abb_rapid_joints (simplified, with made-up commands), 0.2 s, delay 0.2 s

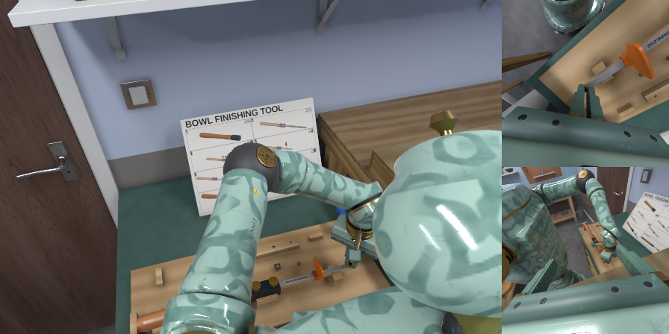R joints 19 68 22 121 -72 105 -76, 310 -270 1268, 1 91 -40, 100 1 4, 110. L joints 105 -9 -125 82 -91 66 -153, 415 -67 933, 0 0 -100, 62 79 0, 6. Torso joints 379. Base. Camera -77 180 1664, 77 -2 -64, -5 -100 -3
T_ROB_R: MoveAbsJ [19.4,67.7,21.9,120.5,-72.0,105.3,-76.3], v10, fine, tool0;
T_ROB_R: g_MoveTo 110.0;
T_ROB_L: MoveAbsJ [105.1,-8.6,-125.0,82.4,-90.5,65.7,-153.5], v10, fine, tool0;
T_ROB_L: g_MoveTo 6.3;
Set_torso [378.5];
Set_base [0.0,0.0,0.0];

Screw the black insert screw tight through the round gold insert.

T_ROB_L: MoveAbsJ [105.0,-8.7,-125.0,82.2,-90.5,65.7,-153.2], v10, fine, tool0;
T_ROB_L: g_MoveTo 16.3;
Set_base [-0.1,0.0,0.0];
